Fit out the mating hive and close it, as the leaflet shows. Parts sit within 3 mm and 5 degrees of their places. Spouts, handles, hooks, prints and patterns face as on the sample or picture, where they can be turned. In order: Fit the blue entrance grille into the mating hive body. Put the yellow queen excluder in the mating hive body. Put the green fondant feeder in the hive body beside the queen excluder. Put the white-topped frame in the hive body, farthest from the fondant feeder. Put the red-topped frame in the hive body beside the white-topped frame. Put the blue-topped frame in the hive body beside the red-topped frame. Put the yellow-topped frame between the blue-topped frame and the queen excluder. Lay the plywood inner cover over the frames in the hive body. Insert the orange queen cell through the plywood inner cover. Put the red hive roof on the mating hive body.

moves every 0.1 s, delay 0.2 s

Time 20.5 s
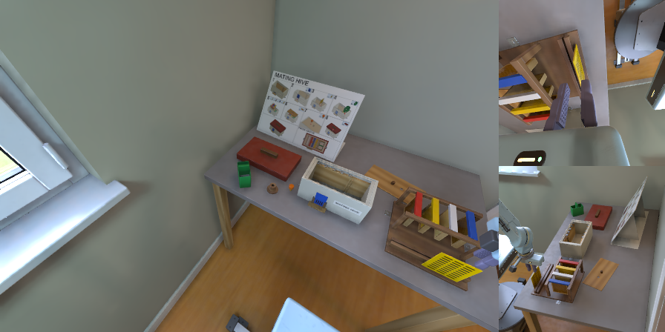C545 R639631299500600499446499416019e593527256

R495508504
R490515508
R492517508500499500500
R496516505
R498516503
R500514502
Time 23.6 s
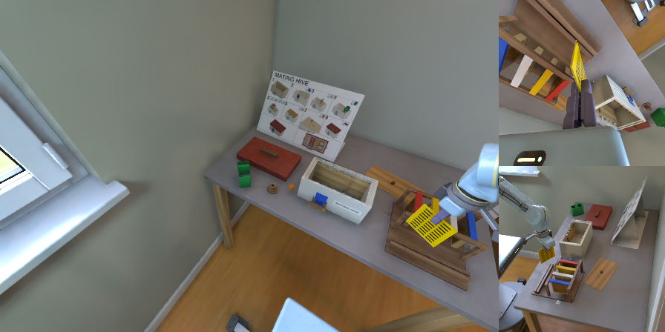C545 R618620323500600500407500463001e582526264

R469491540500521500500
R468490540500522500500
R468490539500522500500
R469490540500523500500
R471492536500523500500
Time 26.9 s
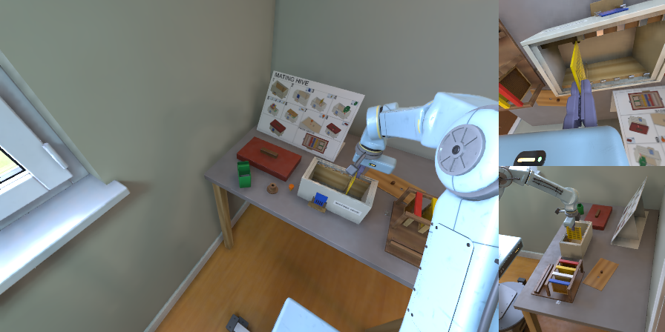C545 R585626365501600501415501553001e569538293

R500523500
R500521500
R501517500
R500513500
R500510500
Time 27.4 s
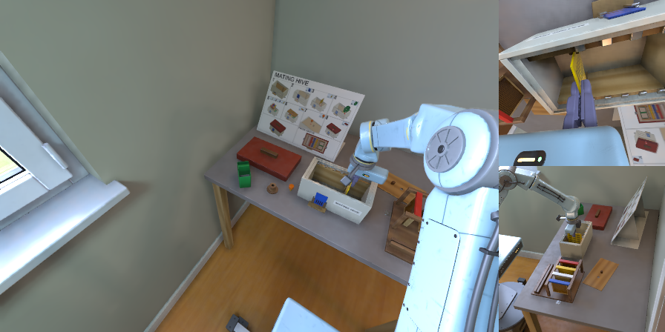C545 R585638365501600501415501552001e570541298

R500507500
R500505500500500500510
hold
hold
hold
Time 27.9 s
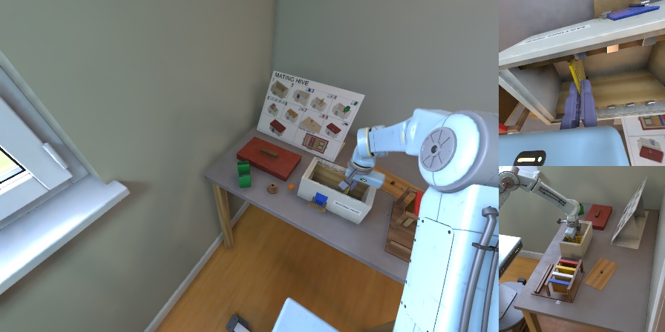C545 R585642365501600501415501552009e570543300

hold
hold
R500491500
R498482501500501500500
R494473502500503500500
R489471504500506500509
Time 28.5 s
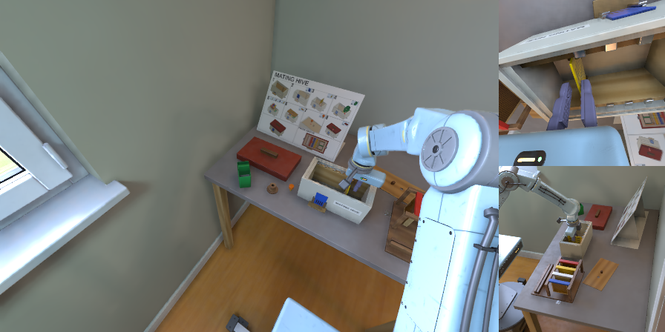C545 R585640365501600501415501553016e570543299

R477480507500510500500
R464493511500512500500
R455501514500513501500
R451503515500514501500
R450503516500514500500
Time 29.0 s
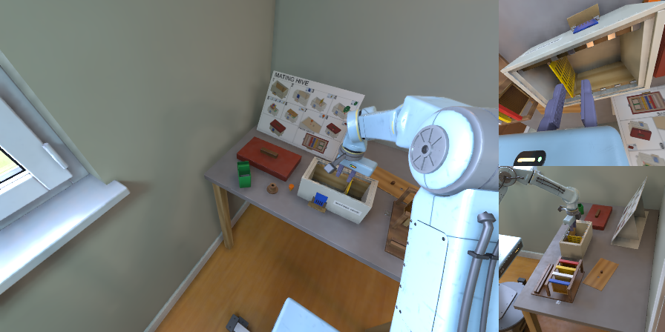C545 R572630369501600501425500566025e564540297

R450503516500513500500
R450503516501513500500
R450503516501513500500
R450503515500513500500
R451503515500513500500
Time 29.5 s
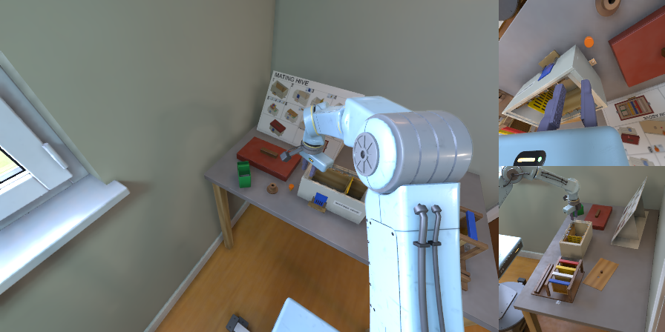C545 R545632377501600501444499583025e549545302

R449503516500513500500
R449503516500513501500
R451503516500513501500
R451503516501513500500
R454504514501512500500
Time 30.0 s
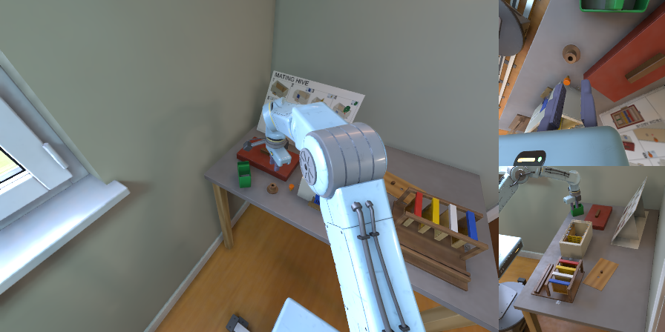C545 R517633385500600501466499594025e533554309

R459503512500511500500
R470502510500508500500
R480501507500505501500
R488500504500503501500
R493501502
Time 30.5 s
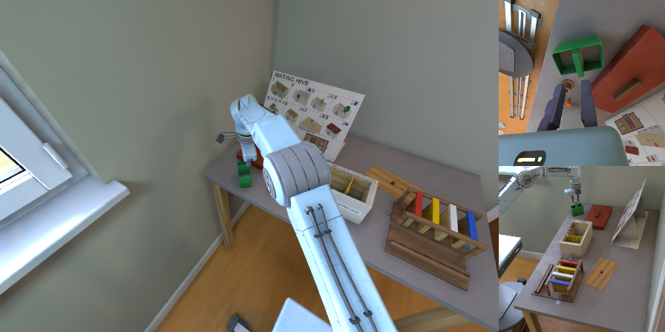C545 R496634392501600501485499599025e520568314

R497500501501501500500
hold
R500500500500500500500
hold
hold
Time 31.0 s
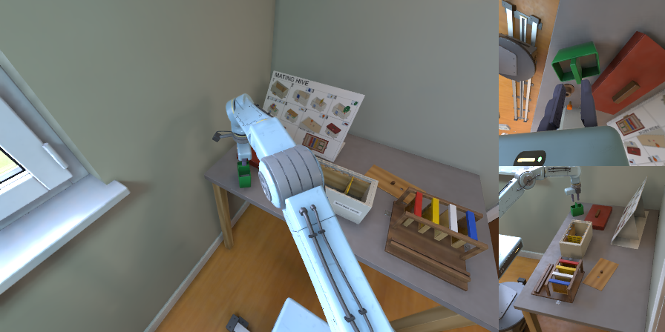C545 R493634393501600501488499599025e518571315

hold
R501508500500499500500
R500516499
R500518499500499500500
R500515498
R500513499
